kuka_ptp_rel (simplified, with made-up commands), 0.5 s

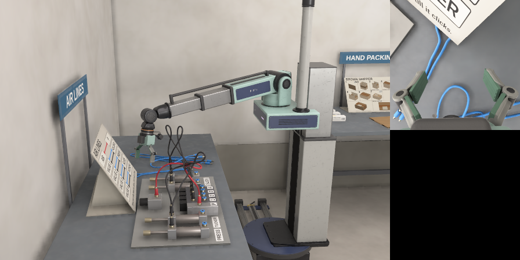R joints -21 82 151 151 5 -71 -27, 783 310 875, 14 15 -98, 73 -68 0, 96. Torso joints 717. Base. Camera 632 2211 1591, -5 -96 -28, -100 6 -1

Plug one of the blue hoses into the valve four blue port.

PTP_REL {A1 4.51, A2 -0.94, A3 -4.5, A4 -4.6, A5 12.14, A6 3.44, A7 -24.88}
